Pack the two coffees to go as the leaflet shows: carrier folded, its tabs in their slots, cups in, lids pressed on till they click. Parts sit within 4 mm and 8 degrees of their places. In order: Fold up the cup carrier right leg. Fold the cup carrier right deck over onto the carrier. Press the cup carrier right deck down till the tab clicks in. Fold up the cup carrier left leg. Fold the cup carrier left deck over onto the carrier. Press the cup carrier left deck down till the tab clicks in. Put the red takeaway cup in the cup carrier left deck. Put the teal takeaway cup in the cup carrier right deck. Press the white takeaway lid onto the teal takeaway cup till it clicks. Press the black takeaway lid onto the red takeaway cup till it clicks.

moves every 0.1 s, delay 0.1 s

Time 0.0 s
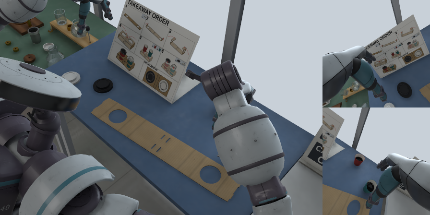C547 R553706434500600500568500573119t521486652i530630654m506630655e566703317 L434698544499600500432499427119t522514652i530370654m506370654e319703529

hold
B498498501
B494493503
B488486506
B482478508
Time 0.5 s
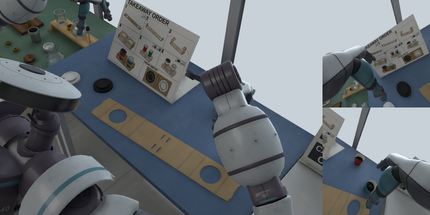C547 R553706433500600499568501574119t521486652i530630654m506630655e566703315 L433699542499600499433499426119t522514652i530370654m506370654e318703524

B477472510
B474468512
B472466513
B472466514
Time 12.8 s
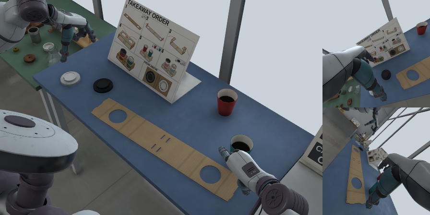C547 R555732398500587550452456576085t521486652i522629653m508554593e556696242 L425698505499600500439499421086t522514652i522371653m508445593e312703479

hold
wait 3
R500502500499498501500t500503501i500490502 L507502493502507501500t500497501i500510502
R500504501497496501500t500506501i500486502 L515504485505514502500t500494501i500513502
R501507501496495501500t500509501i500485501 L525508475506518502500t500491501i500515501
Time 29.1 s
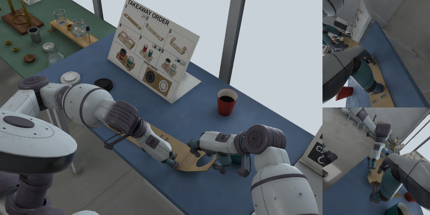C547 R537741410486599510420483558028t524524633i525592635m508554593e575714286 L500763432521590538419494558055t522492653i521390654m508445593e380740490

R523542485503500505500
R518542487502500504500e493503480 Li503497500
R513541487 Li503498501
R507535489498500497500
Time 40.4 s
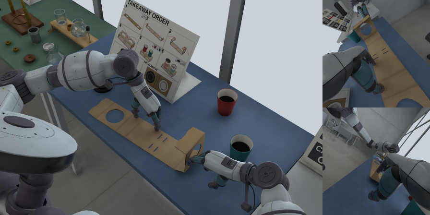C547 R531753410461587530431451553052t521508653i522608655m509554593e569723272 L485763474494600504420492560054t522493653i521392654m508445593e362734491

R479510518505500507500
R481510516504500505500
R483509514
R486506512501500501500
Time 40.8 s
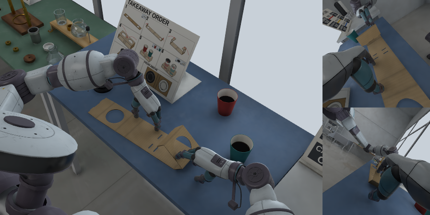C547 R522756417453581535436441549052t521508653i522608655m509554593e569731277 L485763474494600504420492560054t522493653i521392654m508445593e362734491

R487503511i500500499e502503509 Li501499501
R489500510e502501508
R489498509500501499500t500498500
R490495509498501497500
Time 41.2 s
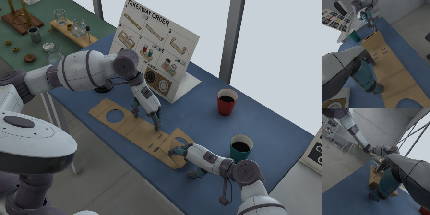C547 R516756421452580536437440549052t521509653i522608654m509554593e570733281 L485763474494600504420492560054t522493653i521392655m508445593e362734491

R490492509495500493500
R489492510492500490500
R488494510490500488500i499500501
R489495510491500488500
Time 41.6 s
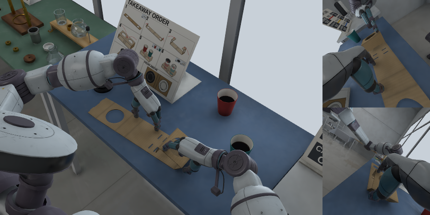C547 R512754425460586531432449553053t521507653i522608654m509554593e572731288 L485763474494600504420492560054t522493653i521392655m508445593e362734491

R490496509492500489500t500501500
R491497508493500491500t500502500 Li501499500
R493498506495500493500t500501500i501500500m500500499e505489518
R496498504497500496500m500500498
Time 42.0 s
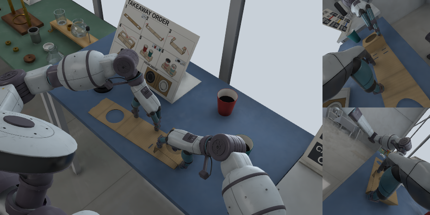C547 R508753428474594520425467558055t521506653i521609655m509554593e575726299 L485763474494600504420492560054t522493653i521392655m508445593e362734491

R497499503 Li501499500
R499500502500500499500
Rm500500499
hold
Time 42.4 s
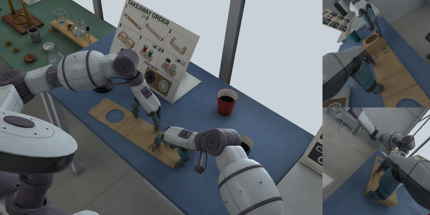C547 R506752429478596517424472559055t522506653i521609655m509554591e576724302 L485763474494600504420492560054t522493653i522392655m508445593e362734491

hold
R498501502
R497502503
R498504503
R499506502
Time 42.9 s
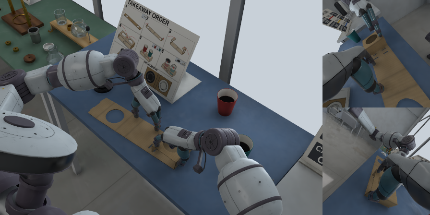C547 R506753429478596517424472559055t522506653i522609655m509554591e576725303 L485763474494600504420492560054t522493653i522392655m508445593e362734491

R500507501
R500506501
R501505501
R501505501
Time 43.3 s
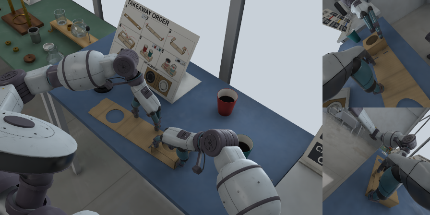C547 R505754430478596518424471558055t522506653i521610655m509554591e575726303 L485763474494600504420492560054t522493653i521392655m508445593e362734491

hold
Ri500497500
R501500500
R501497500
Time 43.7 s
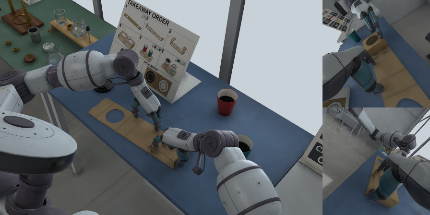C547 R505755430477596518424471558056t522506653i522611654m509554591e575726303 L485763474494600505420492560054t522493653i521392655m508445593e362734491

R501493500t500501500
R501491500 Li500499500
R501493501t500502500
R500498501499500500500i500499500
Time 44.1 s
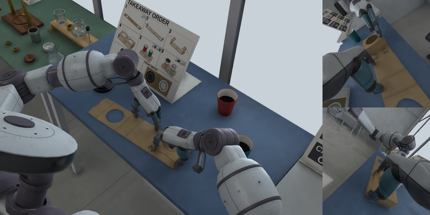C547 R506752429478596517424472558055t522506653i522608654m509554591e576725303 L485763474494600504420492560054t522493653i522392655m508445593e362734491

hold
hold
hold
R500503501
R499505501
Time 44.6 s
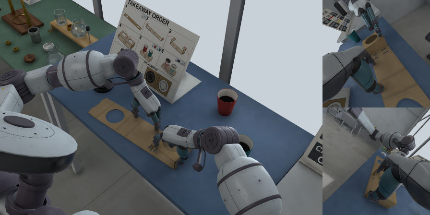C547 R505752430478596517424472559054t521507653i522608654m509554591e576725303 L485763474494600504420492560054t522493653i521392654m508445593e362734491

R500507501t500501500
R500507501
R500506501 Li501500501
R500505501
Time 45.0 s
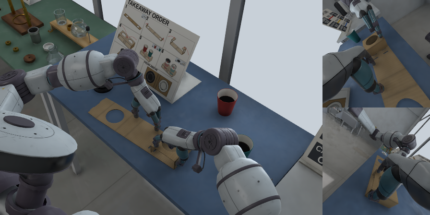C547 R505754430478596517424472559053t521507653i522608654m509554591e575726303 L484763474494600504420492560054t522493653i521392654m508445593e362734491

R501505501
R501505501 Li501499500
Rm500500501
hold
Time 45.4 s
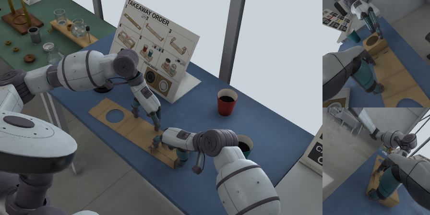C547 R505755430477596517424472558054t521507653i522609654m509554591e575726303 L485763474494600504420492560054t522493653i521392655m508445593e362734491

R500499501
R501495501e501495502
R501492501e502493501
R501491500m500500501 Le501497501
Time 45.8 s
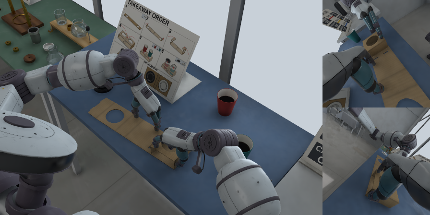C547 R505754430478596517424472559053t521507653i522608654m509554592e575726303 L485763474494600504420492560054t522493653i521392655m508445593e362734491

R500494500
Rm500500501
hold
hold
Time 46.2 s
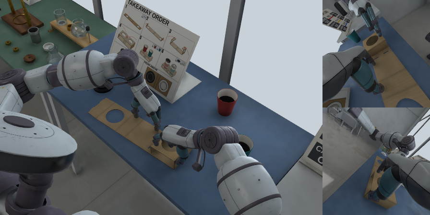C547 R505751430478596517424472559053t521507653i522608654m509554593e576724304 L485763474494600504420492560054t522493653i521392655m508445593e362733491

L500499500
R501501501499500499500 L500491500t500498500i501501500
L500483500500500499500t500495499i500506498
R500501500499500499500 L499476500498500497500t500492494i500509492
R499502500499500499500 L496468501497500496500t501489486i501510487
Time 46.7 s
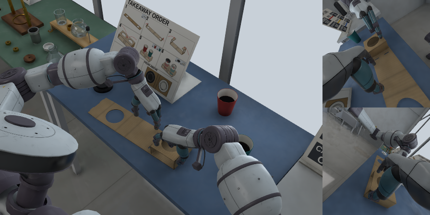C547 R506752430479596516424473559053t521508653i522608654m509554593e576724304 L485759474494600504420492560051t522491653i522394654m508445593e362732492

R500502500499500498500 L493460503497500495500t502489482i502509484
R501502500 L484459506496501495500t501495490i501503492e483484502
R500501500499500499500 L474463510496501496500t501497493i501502496e474485500
R500501500499500499500 L463474515496500496500i501502497e462491495
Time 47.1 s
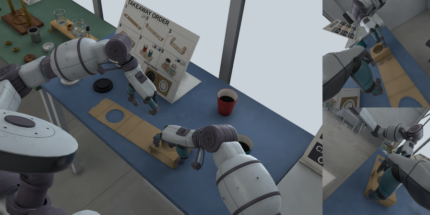C547 R506753430481597515423476559053t521508653i522608654m509554593e576724305 L480742475501600499421501561032t524477636i524406638m508445593e355725492

R500501501499500498500 L456486518496500495500e453496490
R500502500 L452496520496500495500t501500499i500501498e449497487
R499502500499500499500 L451500520496500496500t500500499e448497484
R500502500499500499500 L452501519496500496500e449495482
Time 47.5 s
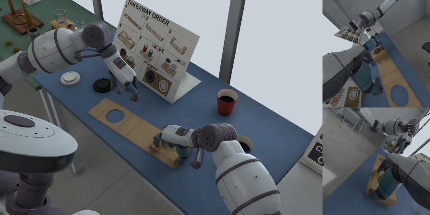C547 R506753430482597514423478560053t521508653i522608654m509554593e576723306 L464736481508600495421509560029t524476633i525408635m508445593e339724489

R501502500499500499500 L452502519496501496500e452492481
R500503500499500499500 L452507519496501496500t500500501
R500502500499500498500 L454512518496500496500
L462524516495500496500
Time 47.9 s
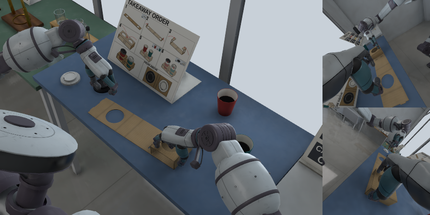C547 R506754430484598513423479560053t521508653i522608654m509554593e576723306 L444737489515598490422518560029t524476633i524408635m508445593e318721480

R500503500498500498500i499500500 L471535513496500496500
R501504501 L482542508496500496500e480499486
R501505501i500500501 L491541504496501497500e488502491
L497533502498501498500
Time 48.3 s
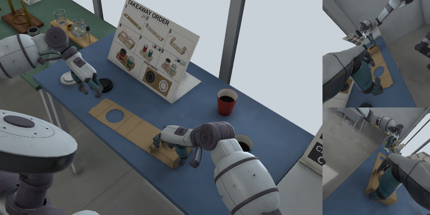C547 R506754430485598511422481560053t521508653i521608654m509554593e576722307 L431750493522596484424527559029t524476634i524408635m508445593e304720472

L500523501
R500506501498500498500 L501511501
Ri500499500
hold
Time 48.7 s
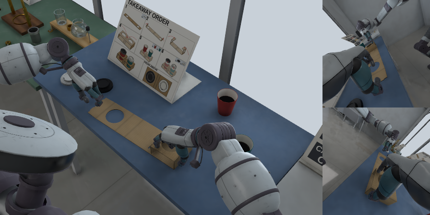C547 R506754430485598512422481560053t521508653i521609655m509554593e576722307 L431760494524595481425530559029t524476634i524408635m508445593e304721471

R500506501
hold
Ri501499500
hold
Ri501498499
Ri500498500
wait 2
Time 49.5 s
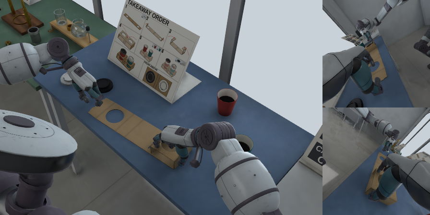C547 R506754430485598511422481560053t521508653i522609654m509554593e576723307 L431760494523595482425530559029t524476634i524408635m508445593e304721471

Ri500497500 L501508501
R500506501 L502515500
R500507501 L502518500
Ri500497501 L502515500
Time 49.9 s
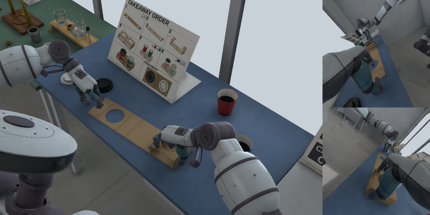C547 R506754430485598511422481560053t521508653i521609654m509554593e576723307 L431764494523595482425530559029t524476634i524408635m508445593e304722471

R501507500i500497501 L502512500
L502509500
hold
Ri501495501 L501506500500500500500
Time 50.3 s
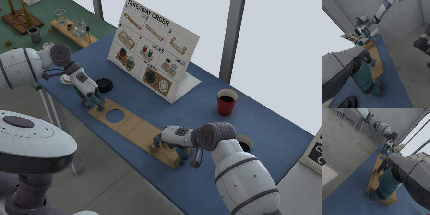C547 R506754429485598512422481560054t521508653i521610654m509554593e576723307 L431767493523596482425529559029t524476634i524408635m508445593e304724471

hold
hold
L504505498
L508505495498500499500t500501500
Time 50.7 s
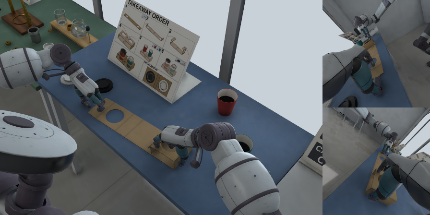C547 R506754430485598512422481560053t521508653i521609655m509554593e576723307 L432767493522596484424528559029t524476633i524408635m508445593e304724471

Ri501495500 L509505494
L508506494
Ri501495500 L507506496
L507506496t500498500
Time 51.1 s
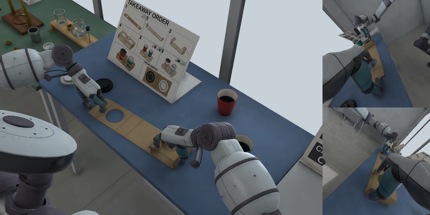C547 R506754430485598512422481560053t521508653i521608654m509554593e576723307 L434767492522596483424527559031t524478633i524408635m508445593e305725471

L506506496
Lt500497499
hold
Ri500498501 Lt500497499
hold
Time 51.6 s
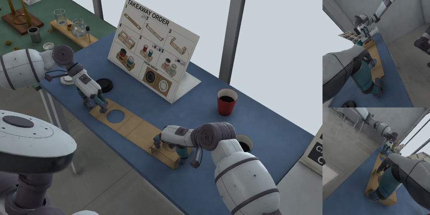C547 R506754430485598512422481560052t521508653i522606654m509554593e576723307 L434767491522596483424527559030t524477633i524408635m508445593e306725472

Ri500499501 Lt500496499
Ri500500501
R501501501500500500500 L501501501500500500500
Lt500496499
Ri501501500
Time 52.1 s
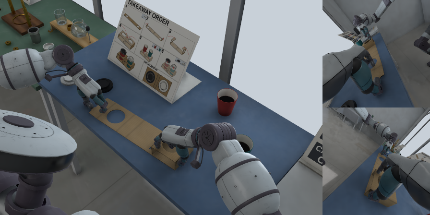C547 R507753430483598513423479560052t521508653i521606656m509554593e576723306 L434767492521596484424526559027t524474633i524408635m508445593e306725472

Ri500502499
Ri500503499
R499503500499500499500i500502499 L501502499499500499500t501500500
R499506500498500498500 L501504497498500498500t501501501
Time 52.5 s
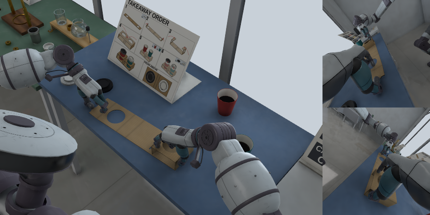C547 R506754430484598512422480560053t521508653i522608655m509554593e576723306 L434767492522596484424527559026t524473632i524408635m508445593e306725472

R498508500498500497500 L501505496t501501501
Lt501501501
R499508501498500498500 L501506499498500499500t502502500
hold
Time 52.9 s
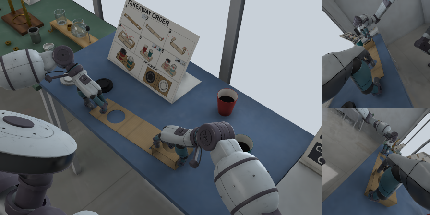C547 R506754430486598512422481560053t521508653i521609654m509554593e576723307 L435767491523596483424528559027t522474633i524408635m508445593e306725471

Ri501499501 Lt503502501
L501505499
L501504499t504502501
L502501499499500499500
L502496500500500500500
